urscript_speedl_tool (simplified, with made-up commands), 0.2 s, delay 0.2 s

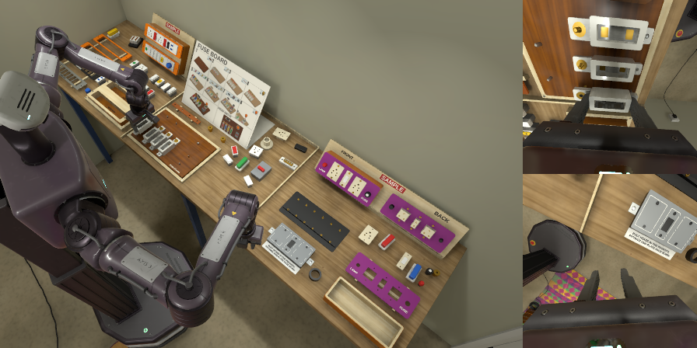R -48 1137 442, 0 100 0, 98 0 -19, 37. L -509 1206 1015, -19 97 17, -67 0 -75, 67. Base. Camera 1270, 0 85 53, 100 0 0

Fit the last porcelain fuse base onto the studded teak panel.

right: speedl(in_tool([0.000, 0.000, 0.000, 0.00, 0.00, 0.00]), a=5)
right: rq_move(168)
left: speedl(in_tool([-0.001, -0.001, 0.003, 0.00, 0.00, 0.00]), a=5)
left: rq_move(122)
set_base([0.000, 0.000, 0.00])
